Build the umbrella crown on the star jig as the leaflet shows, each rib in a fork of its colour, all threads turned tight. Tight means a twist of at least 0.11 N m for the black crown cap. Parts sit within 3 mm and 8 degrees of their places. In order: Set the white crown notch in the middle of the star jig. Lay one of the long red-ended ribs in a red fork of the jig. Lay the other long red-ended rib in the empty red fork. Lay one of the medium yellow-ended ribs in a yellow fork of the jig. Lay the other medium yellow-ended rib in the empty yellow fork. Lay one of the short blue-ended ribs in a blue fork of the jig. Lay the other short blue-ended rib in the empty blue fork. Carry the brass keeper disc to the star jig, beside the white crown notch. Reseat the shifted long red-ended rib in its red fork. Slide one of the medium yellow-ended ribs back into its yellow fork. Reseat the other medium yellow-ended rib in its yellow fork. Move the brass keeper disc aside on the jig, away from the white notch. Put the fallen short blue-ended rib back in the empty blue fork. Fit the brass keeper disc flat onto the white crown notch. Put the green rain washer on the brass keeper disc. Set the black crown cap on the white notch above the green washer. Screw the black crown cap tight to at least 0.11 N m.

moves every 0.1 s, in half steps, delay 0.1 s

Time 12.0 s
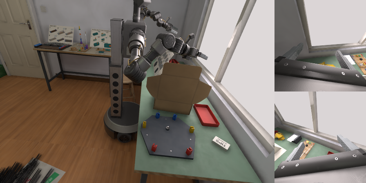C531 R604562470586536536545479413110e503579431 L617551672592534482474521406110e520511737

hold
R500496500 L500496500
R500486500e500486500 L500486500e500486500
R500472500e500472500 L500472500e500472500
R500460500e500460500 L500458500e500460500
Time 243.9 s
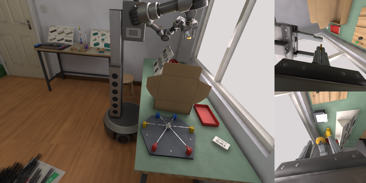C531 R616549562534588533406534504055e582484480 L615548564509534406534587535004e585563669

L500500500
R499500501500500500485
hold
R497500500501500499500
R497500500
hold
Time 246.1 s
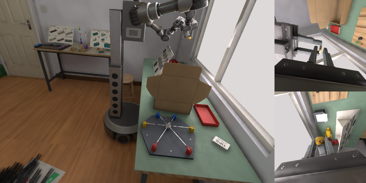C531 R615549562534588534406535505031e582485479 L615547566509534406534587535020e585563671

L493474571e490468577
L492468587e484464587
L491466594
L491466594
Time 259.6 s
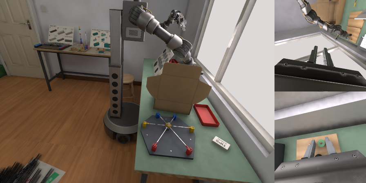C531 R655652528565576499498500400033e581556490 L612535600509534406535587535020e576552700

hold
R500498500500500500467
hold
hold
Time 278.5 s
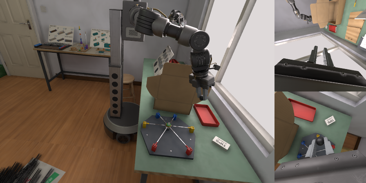C531 R586600397530595498551482416026e512515424 L612535599509534406535587535020e576552700

R413594495492460527500e511508502 Le501500499
R412596502494464527500
R414592506497466527500
R416592510499470526500
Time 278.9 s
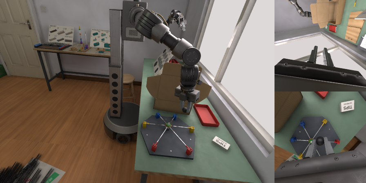C531 R567620397511599500575492434026e515517424 L612535600509534406535587535020e576552700

R430584512498476520500
R449572508499486513500
R473558506499492507500
R490540502
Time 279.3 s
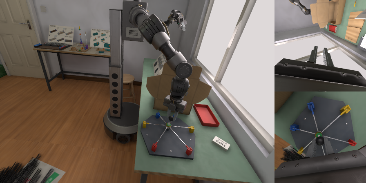C531 R556635398500600500583500444026e520522425 L612535599509534406535587535020e576552700

R499526501
R500512500
hold
hold
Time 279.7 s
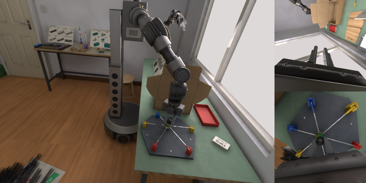C531 R556639399500600500583500444026e521524426 L612535599509534406535587535020e576552700

hold
hold
R500500503501500501500
hold
R500502503
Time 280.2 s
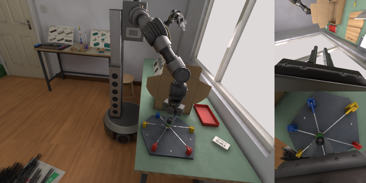C531 R556639399500600500583500444026e522524426 L612535599509534406535587535020e576552700

R500506503
R501510501
R500512500
R500512500
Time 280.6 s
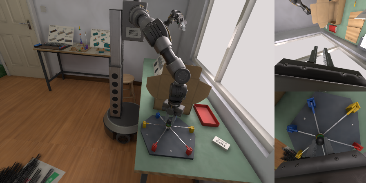C531 R557641399500600500583500444026e523525426 L612535599509534406535587535020e576552700

R500510500
R500510500
hold
R500500500
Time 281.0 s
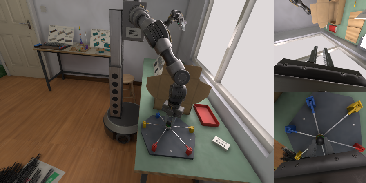C531 R557642399500600500583500444026e524526427 L611535600509534406535587535020e576552700

hold
R500500500
hold
hold
hold
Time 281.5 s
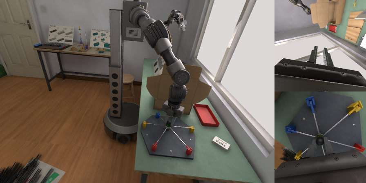C531 R557642399500600500583500444026e524526427 L612535600509534406535587535020e576552700

R500502500500516500500
R499502501500536500500
R499502501500566500500
R500502500500592500500
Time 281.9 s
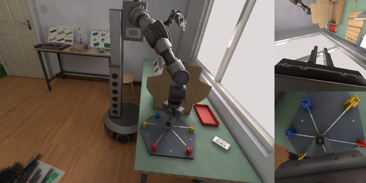C531 R556642399500600500566500425026e523527426 L612535600509534406535587535020e576552700

R500502500501604501500
R500502500500608500500
R500502500500608500500
R500502500500608500500
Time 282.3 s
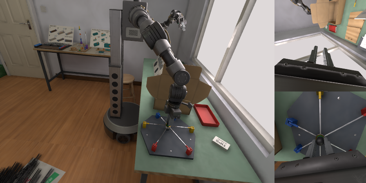C531 R557642399500600500496500400026e522528426 L612535600509534406535587535020e576552700

R500502500500608500500
R500502500500608500500
R500502500500608500500
R500502500500606500500
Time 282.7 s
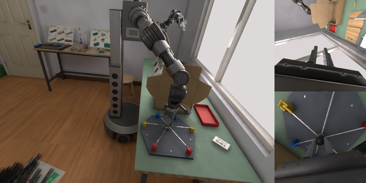C531 R557642399500600500427500432026e520530426 L612535600509534406535587535020e576552700

R500502500500606500500
R499502499501602501500
R499502499501580501500
R499502499500554500500
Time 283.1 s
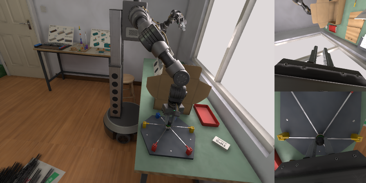C531 R557642399500600501400500495026e519531426 L612535600509534406535587535020e576552700

R499502499500538500500
R499502499500536500500
R499502499499536501500
R499502499499536501500
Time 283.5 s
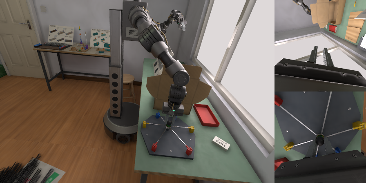C531 R557642399500600500403500522026e519532426 L612535600509534406535587535020e576552700

R499502499500534500500
R499502499500534500500
R499502499501536501500
R497502500501536501500
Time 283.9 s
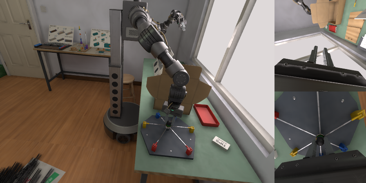C531 R557642399500600501411500547026e518532426 L612535600509534406535587535020e576552700

R497502500499534501500
R497502500499538501500
R497502500501564501500
R497502500501590501500
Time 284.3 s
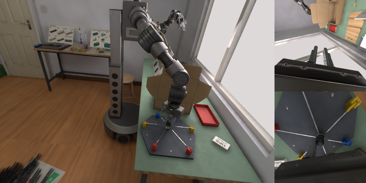C531 R557642399500600500432500573026e518533426 L612535600509534406535587535020e576552700

R497502500501604501500e503502500
R497502500500608503500
R497502500500608503500
R497502500501608501500
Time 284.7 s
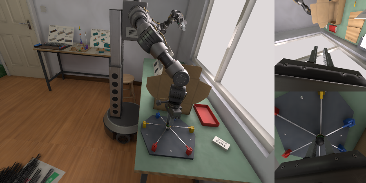C531 R557642399500600500501500600026e518534427 L612535600509534406535587535020e576552700

R497502500501608501500
R497502500501608501500
R497502500501608501500
R499502501501608501500
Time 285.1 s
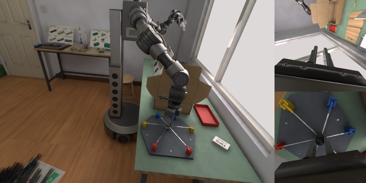C531 R557642399500600500571500570026e517535427 L612535600509534406535587535020e576552700

R499502501500606503500
R499502501500600503510
R497502503500564500507e499498499
R497502503500526500500
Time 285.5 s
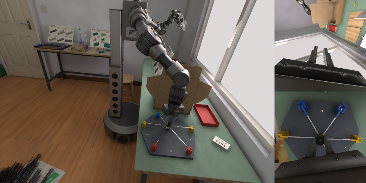C531 R556642399499600500599501512033e516536427 L612535599509534406535587535020e576552700

hold
R501500499500492500500
R501500499500454500500
R500500500500412500500
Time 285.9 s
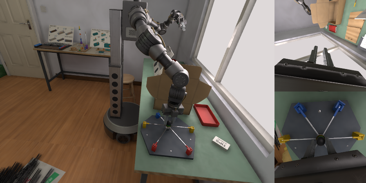C531 R557642399499600500597501523033e516536427 L612535599509534406535587535020e576552700

R500498500501390499500
R500498500501386499500
R500498500499388499500
R500500500499388499500
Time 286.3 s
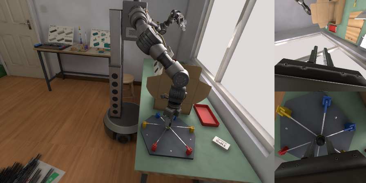C531 R557642399500600500551500586033e517535427 L612535599509534406535587535020e576552700

R500500500500386500500
R500500500500386500500
R500500500500388500500
R500498500500386500500
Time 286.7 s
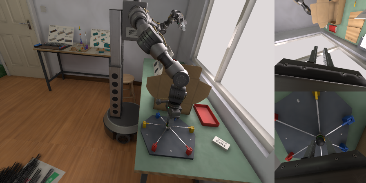C531 R557642399500600500472500596033e518534427 L612535599509534406535587535020e576552700

R500498500499386499500
R500500500499390499500e504488498
R499500501500416500500
R501500501500446500500
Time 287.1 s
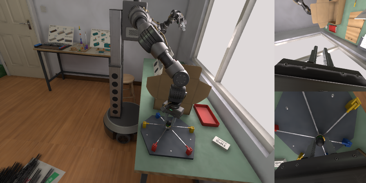C531 R557642399500600500414500552033e519532426 L612535599509534406535587535020e576552700

R500500500500460500500
R500500500500462500500
R500498500500462500500
R500500500500464500500
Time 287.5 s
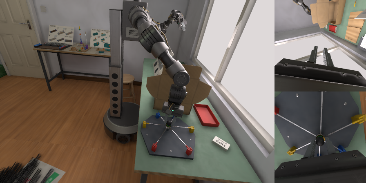C531 R557642399499600500403499525033e519532426 L612535599509534406535587535020e576552700

R500500500500464500500
R500500500500464500500
R500498500500462500500
R499500501500462500500
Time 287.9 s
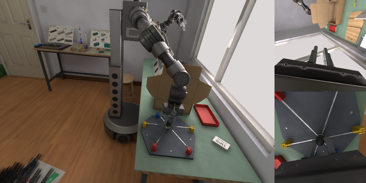C531 R557642399499600500400499498033e520532427 L612535599509534406535587535020e576552700

R500500500500462500500
R500500500500458500500
R500498500501434499500
R500498500501406499500
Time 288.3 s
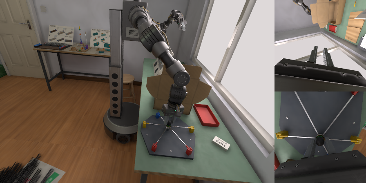C531 R557642399499600501407500463033e520531427 L612535599509534406535587535020e576552700

R500500500499390499500
R500500500499386499500
R497500500500386500500
R500498500500386500500e511488499
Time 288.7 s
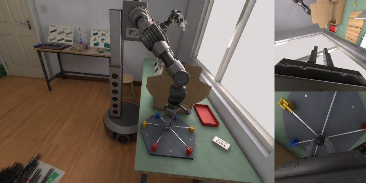C531 R556642399499600500462500407033e520530426 L612535599509534406535587535020e576552700

R501500501500386500500
R501498501501386499500
R499500501500388500500
R499500499499388499500
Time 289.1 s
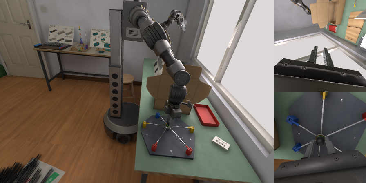C531 R556642399499600500542500409033e522528426 L612535600509534406535587535020e576552700

R500500500500386500500
R500500500500394500500
R503498500501432499500
hold
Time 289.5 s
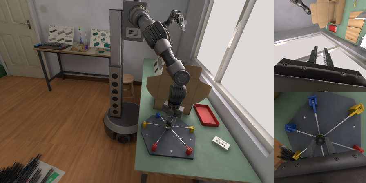C531 R557642399500600500591500458033e523527426 L612535599509534406535587535020e576552700

R500500500500496500500
R499500501500500500488
hold
hold
hold
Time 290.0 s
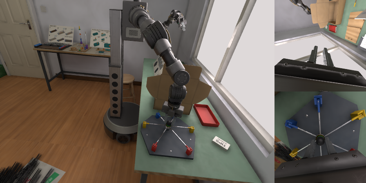C531 R556642399500600500591500459026e523527426 L612535599509534406535587535020e576552700

hold
hold
R500500500500500500494
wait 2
R500500500500516500500
R500502500500536500500
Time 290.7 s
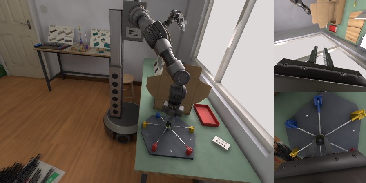C531 R557642399500600500590500456026e523527426 L612535600509534406535587535020e576552700

R500502500500568500500
R500502500499596501500
R500502500499612501500
R500502500500616500500
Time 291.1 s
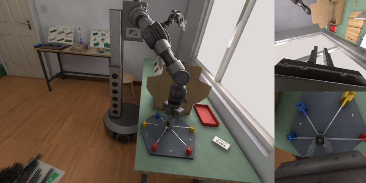C531 R557642399499600500547500412026e522529426 L612535600509534406535587535020e576552700

R500502500500616500500
R499502499501614501500
R499502499501614501500e501502501
R500502500500614500500
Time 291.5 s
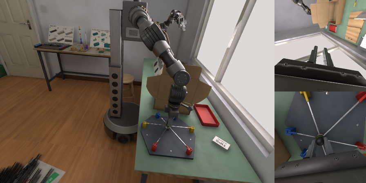C531 R557642399500600501467501406026e521530426 L612535600509534406535587535020e576552700

R499502501499614501500
R499502501500610503500
R497502500501584501500
R497502500501556501500
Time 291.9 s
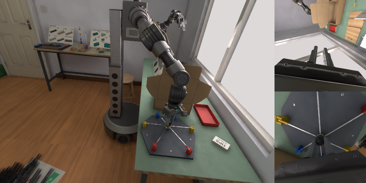C531 R557642399500600501412500453026e520531426 L612535600509534406535587535020e576552700

R497502500501542501500
R499502501501538501500
R499502501500538500500
R499502501500536500500
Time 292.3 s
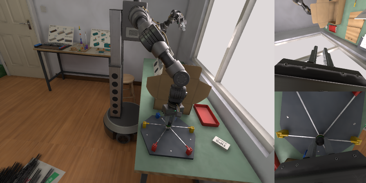C531 R557642399500600501402500481026e519531426 L612535600509534406535587535020e576552700

R499502501501536501500
R499502501501538501500
R499502501501538501500
R497502500501536501500
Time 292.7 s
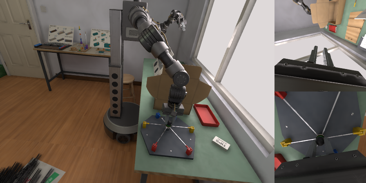C531 R557642399501600501400500508026e519532426 L612535600509534406535587535020e576552700

R497502500501536501500
R499502501500542503500
R499502501500568503500
R497502500501596501500
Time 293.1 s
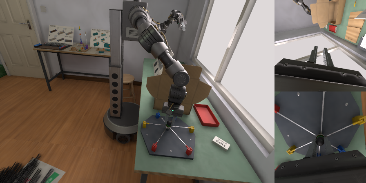C531 R557642399500600500410500543026e519533426 L612535600509534406535587535020e576552700

R497502500501610501500
R497502500501614501500
R499502501501614501500e500502500
R499502501501616501500
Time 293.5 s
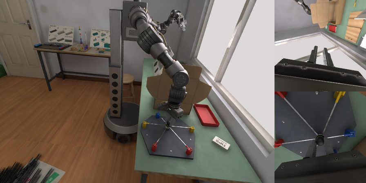C531 R557642399501600500468500595026e517534426 L612535600509534406535587535020e577552700

R499502501501616501500
R499502501501614501500
R499502501501614501500
R499502501501614501500
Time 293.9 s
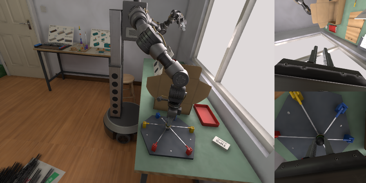C531 R557642399500600500549500587026e517535427 L612535599509534406535587535020e577552700

R499502501501614501500
R499502501501614501500
R499502501501614501500
R499502501501608501510e500502503
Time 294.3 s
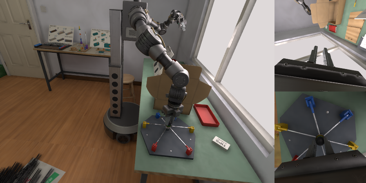C531 R557642399500600500597500524026e516537427 L612535599509534406535587535020e577552700

R499502501500570500507
hold
R499500501500504500500
R500500500500492500500
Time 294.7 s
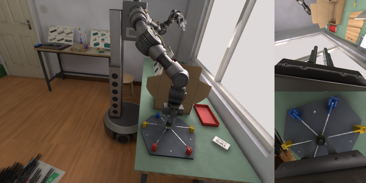C531 R557643399500600500600500493033e516537427 L612535599509534406535587535020e576552700

R500500500500456500500
R500498500500416500500
R500498500500394500500
R500500500500390497500
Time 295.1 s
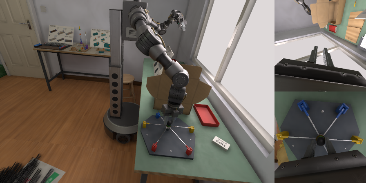C531 R557643399500600500591500541033e516536427 L612535599509534406535587535020e576552700

R500500500500390497500
R500498500500390500500
R500498500500392500500
R500500500500392500500
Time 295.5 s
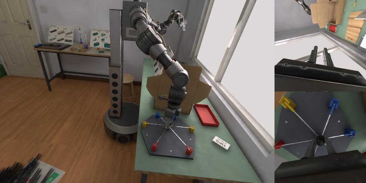C531 R557643399500600501535499594033e517535427 L612535599509534406535587535020e576552700

R500500500499390499500
R501500501499390499500
R500500500500390500500
R500500500500392500500e507492501
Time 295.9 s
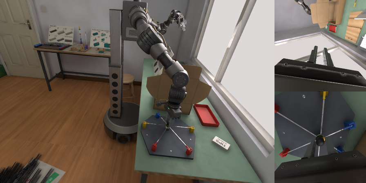C531 R557643399500600501457499590033e518534427 L612535599509534406535587535020e576552700

R500498500500392500500
R500498500500396497500
R499500501501420499500
R500500500500446500500
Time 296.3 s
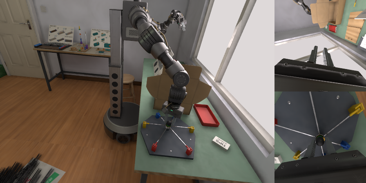C531 R556643399500600501409500541033e519533427 L612535600509534406535587535020e576552700

R500500500499460499500
R500500500499464499500
R500500500500466500500
R500498500500466500500
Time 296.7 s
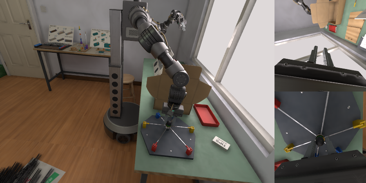C531 R557643399500600501401500514033e519532427 L612535599509534406535587535020e576552700

R500498500500464500500
R500500500500464500500
R500500500500464500500
R500500500500464500500
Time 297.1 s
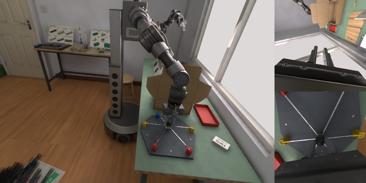C531 R557643399500600501401500488033e519532427 L612535599509534406535587535020e576552700

R500500500500464500500
R500500500500460500500
R499500501499436499500
R499500501499408499500e504488498
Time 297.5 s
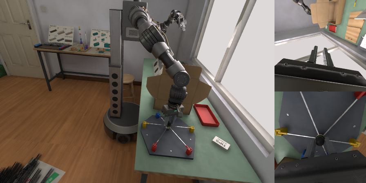C531 R557643399500600501411500455033e520532427 L612535599509534406535587535020e576552700

R500498500500394500500
R501498499501392499500
R500500500501390499500
R500500500499390499500
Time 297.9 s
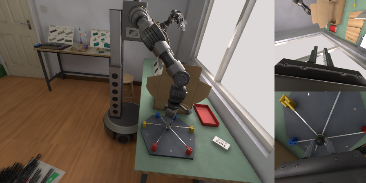C531 R557643399499600501468501405033e521530427 L612535600509534406535587535020e576552700

R500500500499390499500
R500498500500390500500
R499498501500390500500
R501500501500392500500
